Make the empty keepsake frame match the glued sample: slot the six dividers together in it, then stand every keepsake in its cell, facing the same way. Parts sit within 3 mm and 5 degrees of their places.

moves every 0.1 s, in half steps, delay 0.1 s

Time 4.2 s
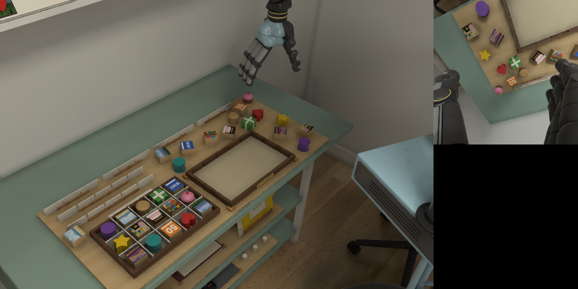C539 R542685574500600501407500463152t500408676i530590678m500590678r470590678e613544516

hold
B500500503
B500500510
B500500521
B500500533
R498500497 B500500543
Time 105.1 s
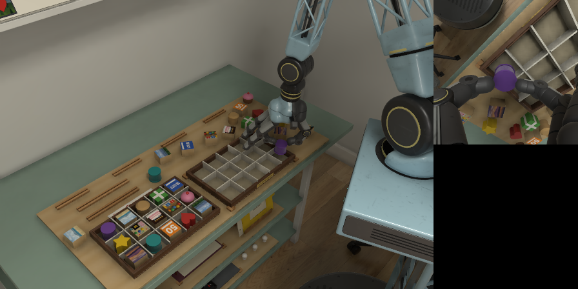C539 R551730536495600500400495498032t500470658i530615665m500525660r470614665e574548521

R500508500
R500518500
R500528500
R500534500
R500532500
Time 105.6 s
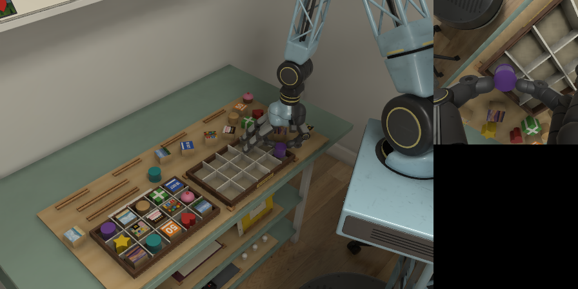C539 R550734536495600500400495498032t500471658i530615664m500525660r470615664e571550523

R498522501502500499500t500501500r500501500
R500510500m500499500
Rt500499500m500501500r500499500
hold
Rt500498500r500499500
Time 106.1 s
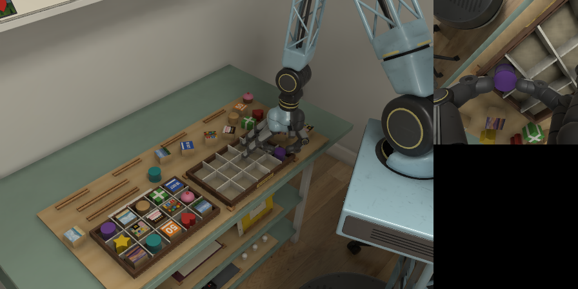C539 R550738536496600500400496498032t500470658i530615664m500526660r470615665e566554525

Rt500497500i500504498m500504500r500504497
Ri500506495m500504500r500506496
Ri500507495m500504500r500507495
Ri500504496r500507495
Ri500505496
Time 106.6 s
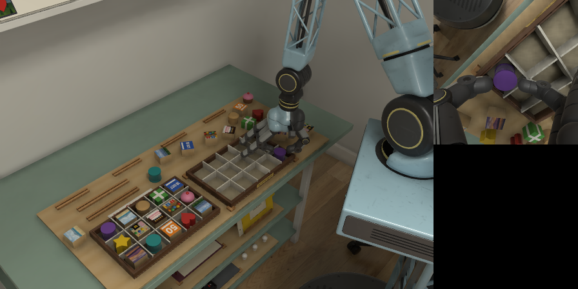C539 R550738536496600500400496498039t500468658i530619662m500530660r470621660e566554525

Ri500505496
hold
hold
R496484505r500500499
R489468515500504500500t500499500i500501499m500501500
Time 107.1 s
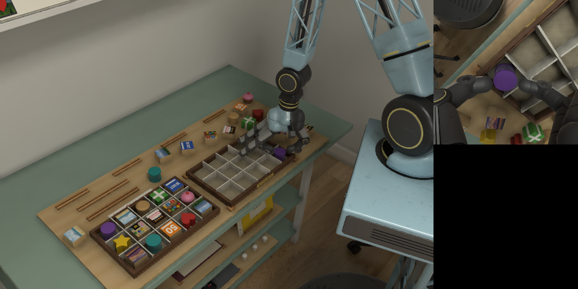C539 R550738536496600500400496498040t500467658i530624658m500531660r470624657e566554525

R470464541500518500500m500502500r500501499e542480500
R450472568500534500500e531496512
R438482589498552501500t500499500r500503497e509508516
R435488591498564501500r500504496e486516515
R434496590500568500500e469524512
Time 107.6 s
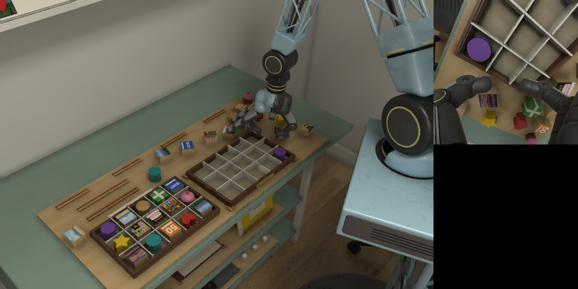C539 R540730551496600501404496526043t500466658i530625657m500532660r470621660e572551525

R435500591500568500500r500503497e459530512
R433502592500568500500e453534510
R435504591503568500500e445538510
R436510588503568500500r500503497e440544509
R439514583503566500500
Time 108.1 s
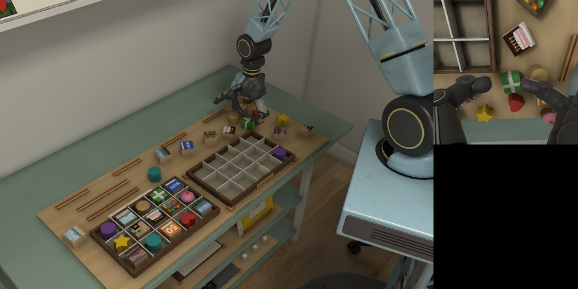C539 R523731575498600503437497578043t500466658i530625657m500532660r470620661e562559529

R452518567503556500500r500503497
R467516546503544500500r500503497
R483510524503526500500r500503497
Rr500503497
Rr500503497
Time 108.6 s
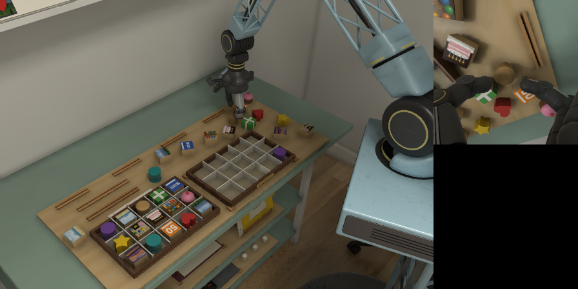C539 R513734588499600504473496596043t500466658i530625657m500532660r470617663e549569530

Rr500504496
R502502499
R502512499r500506495
R503522500
R503528500
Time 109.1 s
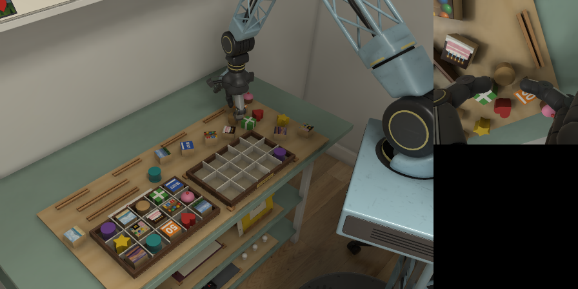C539 R514735587499600504472496596043t500466658i530625657m500532660r470616664e549569530

R502524499r500505496
R502514499r500505496
Rr500505496
Rr500504496
Rt500503500m500498500r500503497
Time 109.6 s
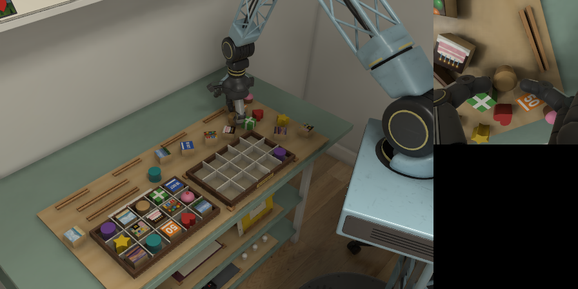C539 R514740587499600504472496596043t500466658i530625657m500532660r470622659e548573532

Rt500506500m500495500
Rm500491500
Rm500495500
Rt500503500m500495500
Rt500499500i500499501m500498499
Rt500501499i500495504m500496498r500494505
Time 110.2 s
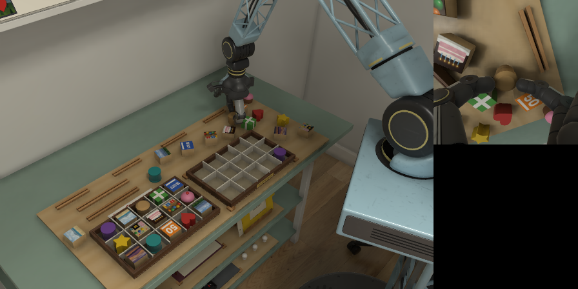C539 R514739587499600504472496596032t500471658i530625657m500526660r470624657e548573532

Ri500493506r500493506
Rt500503499i500493506m500495499r500493506
R499498498i500492506r500492506
R500496500i500492506r500492506
R500492500i500493505r500492506
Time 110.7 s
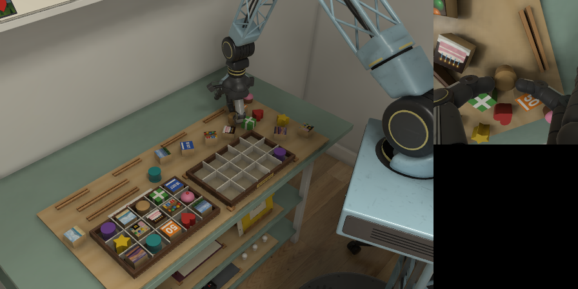C539 R514739587499600504472496596031t500471658i530615665m500525660r470615665e548572532

R500488500i500493505r500492505
hold
hold
Rr500496502
hold
R500496500
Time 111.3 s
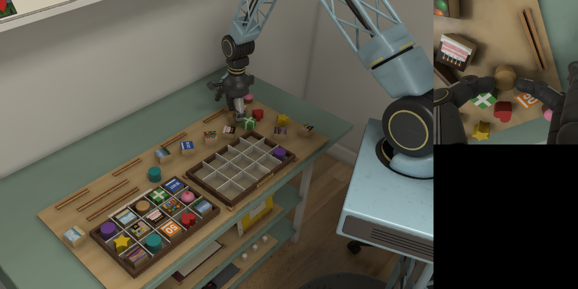C539 R514738587499600504472496596031t500471658i530607670m500525661r470605671e548571531

R500478500t500502499i500501499m500497498r500501500
R501460494i500502498r500503498
R509450461500502500500t500501499i500503498r500505497
R518454426500506500500m500498499r500505496
R522466400500508500500i500503498r500506497
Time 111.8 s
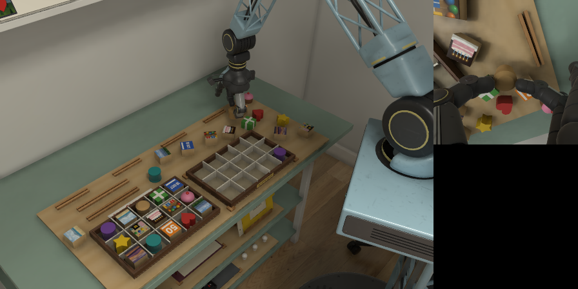C539 R515731585499600504473496596031t500471658i530608669m500525660r470606671e550566527

R525478391500510500500i500503498r500505497
R527488387499512498500i500503498r500504498
R527492387499512498500i500503498r500502498
R526496385499512498500i500502498r500502498
R527500387499510498500i500502498
